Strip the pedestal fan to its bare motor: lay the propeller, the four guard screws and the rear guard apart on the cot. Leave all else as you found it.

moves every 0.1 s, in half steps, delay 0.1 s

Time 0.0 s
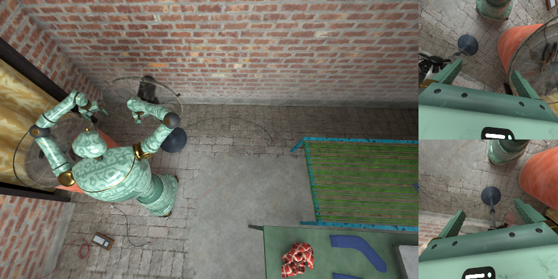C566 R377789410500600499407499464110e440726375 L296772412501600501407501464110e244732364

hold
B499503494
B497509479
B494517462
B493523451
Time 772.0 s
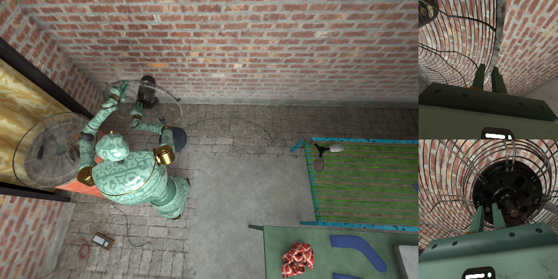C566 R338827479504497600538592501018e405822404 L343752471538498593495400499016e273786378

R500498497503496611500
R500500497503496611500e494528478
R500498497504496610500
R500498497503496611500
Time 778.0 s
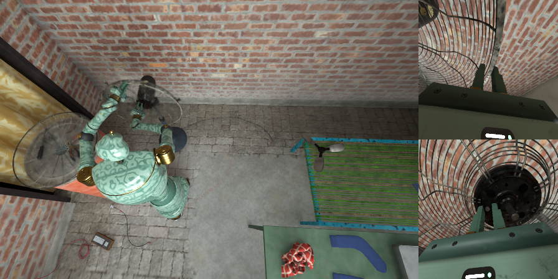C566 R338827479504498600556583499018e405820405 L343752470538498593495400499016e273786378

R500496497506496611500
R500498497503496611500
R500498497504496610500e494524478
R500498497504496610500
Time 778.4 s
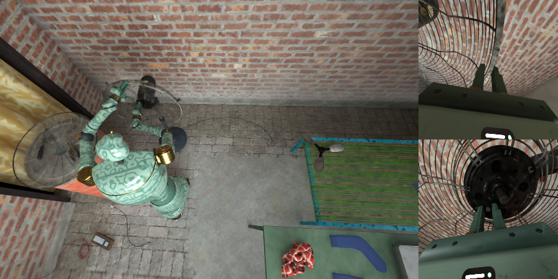C566 R338827479504498600477597503018e404827400 L343752471538498593495400499016e273786378

R500498497504496610500
R500498497503496611500
R500498497503496611500e490520476
R500498497506496611500
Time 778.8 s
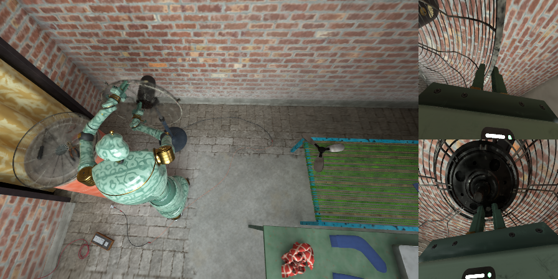C566 R338827479504498600412548505018e402832394 L343752471538498593495400499016e273786378

R501498498506496611500
R500500497503496611500e488518476
R500498497503496611500
R500498497505496612500
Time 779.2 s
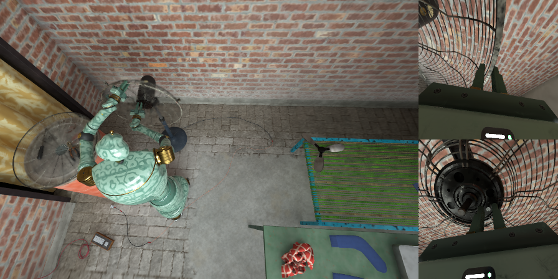C566 R338827479504498600406466503018e399836389 L343752470538498593495400499016e273786378

R500498497504496610500
R501498498505496602500e488508479
R501498498505498565500
R500500497501498523500
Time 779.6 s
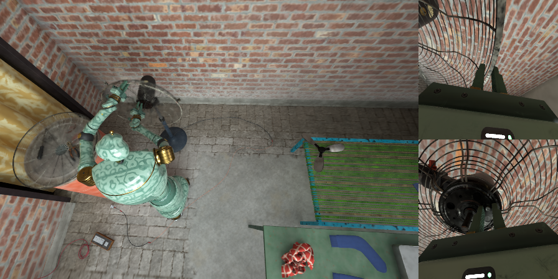C566 R338827479504497600449414500018e396838384 L343752471538498593495400499016e273786378

hold
R500498500500500500500
R500498500
hold
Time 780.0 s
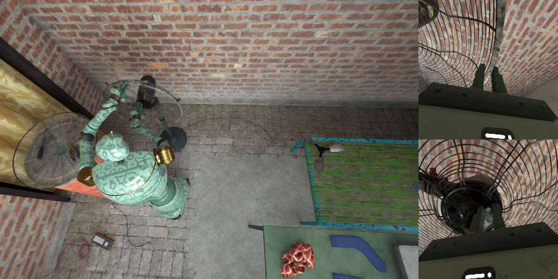C566 R338827479504497600450413500018e396838384 L343752471538498593495400499016e273786378

R500498497500500493482
R500498497500502453500
R501498498498504412500
R501498498497504392500e519488529
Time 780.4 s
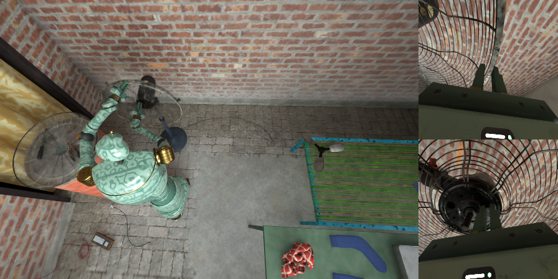C566 R338827479504497600424435501009e397837385 L343752471538498593495400499016e273786378

R501498498497504389500
R501498498497504389500
R501498498497504389500e514480528
R501498498497504389500
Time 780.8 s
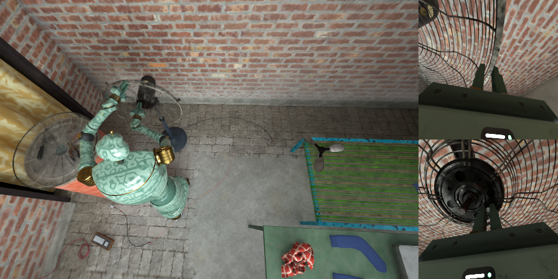C566 R338827479504497600400502504008e400835390 L343752471538498593495400499016e273786378

R501498498497504389500
R500498500497504389500e512478528
R500498500497504389500
R500498500497504389500
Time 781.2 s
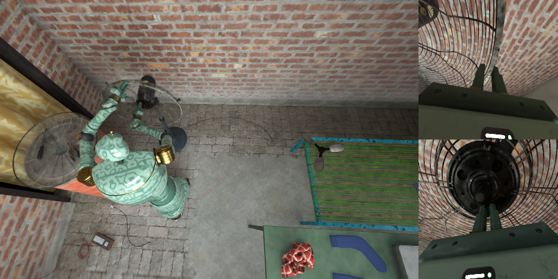C566 R338827479504497600444582504009e404829397 L343752470538498593495400499016e273786378

R500498500496504390500e507472527
R500500500497504389500
R500500500497504389500
R500500500497504389500e504468525
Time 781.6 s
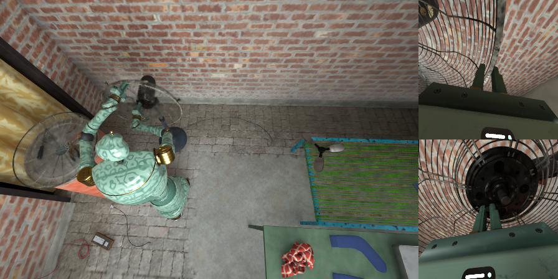C566 R338827479504497600523597502009e405824402 L343752470538498593495400499016e273786378

R500500500496504390500
R500500500495504388500
R500502500495504388500e499464522
R500502500496504390500
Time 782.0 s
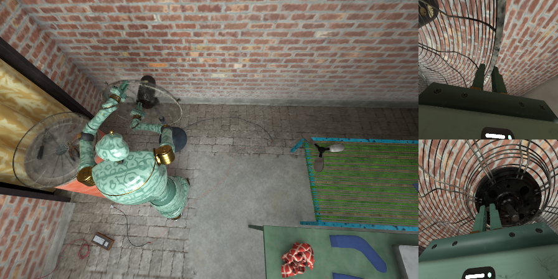C566 R338827478504497600588548498009e405816407 L343752470538498593495400499016e273786378

R500502500496504390500
R500502500495504388500
R502502501495504388500e493460520
R502502501496504390500
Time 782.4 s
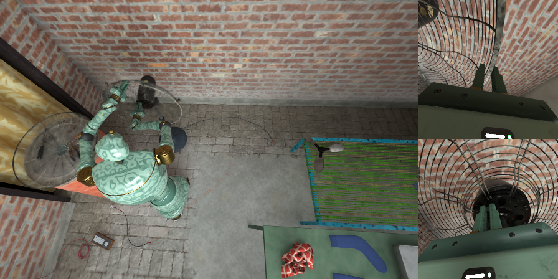C566 R338827478504497600597477495009e405811410 L343752470538497593495400499016e273786378

R502502501496504390500
R502502501494504389500
R502502501495504398500e486460509
R502500501497504436500
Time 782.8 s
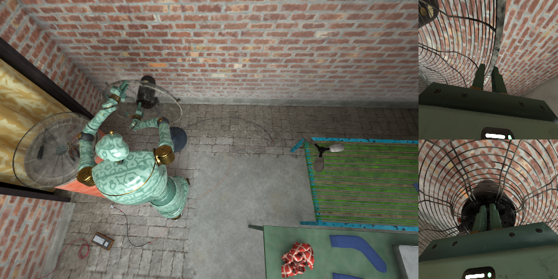C566 R338827478504497600541409495009e402801414 L343752470538498593495400499016e273786378

R502500501498502476500
hold
hold
R502500501501498550510
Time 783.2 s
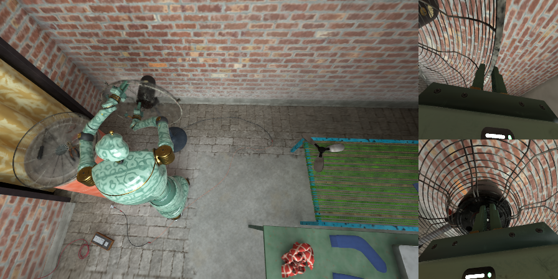C566 R338827478504497600530405496009e401799414 L343752470538498593495400499016e273786378

R502500501502496596509
R503500500502496613500
R500498497504496614500e511536488
R500498497505496612500
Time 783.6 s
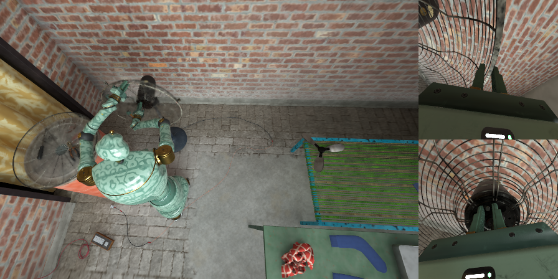C566 R338827479504498600588452495018e404807412 L343752471538498593495400499016e274786378

R500498497504496610500
R500500497503496611500
R500498497505496612500e503534482
R500498497506496611500
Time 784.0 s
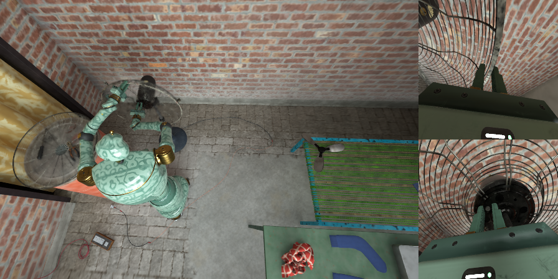C566 R338827479504498600597524496018e405814409 L343752471538498593495400499016e273786378

R500498497504496610500
R501498498504496610500e500530480
R500498497504496610500
R500498497503496611500
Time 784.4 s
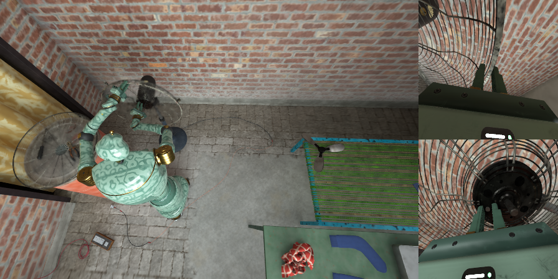C566 R338827479504498600538592501018e405822403 L343752471538498593495400499016e273786378

R500498497503496611500
R500498497504496610500e494524478
R500498497506496611500
R500498497505496612500
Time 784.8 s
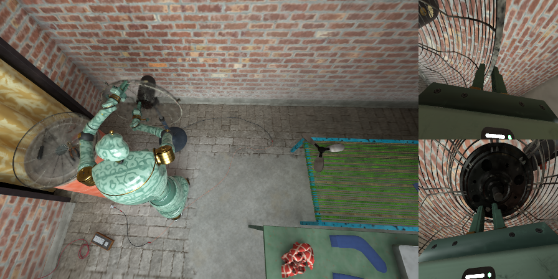C566 R338827479504498600467594503018e404827399 L343752471538498593495400499016e273786378

R500500497503496611500e490524476
R500498497504496610500
R501498498504496610500
R500498497504496610500e489518475
